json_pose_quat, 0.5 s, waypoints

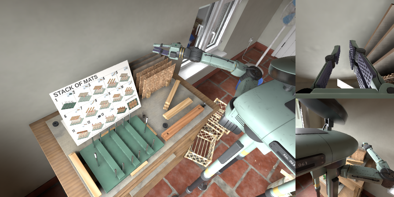R 811 139 265, 73 68 -11, -4 -11 -99, 22. Base. Camera 14 683 891, 54 -37 -76, -45 -88 11
{"arm": {"position": [0.811, 0.139, 0.265], "rotation": [0.606, -0.690, 0.279, -0.282], "gripper": 0.022}, "base": [0.000, 0.000, 0.000]}

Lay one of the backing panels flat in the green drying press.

{"arm": {"position": [0.825, 0.114, 0.262], "rotation": [0.628, -0.693, 0.055, -0.350]}}
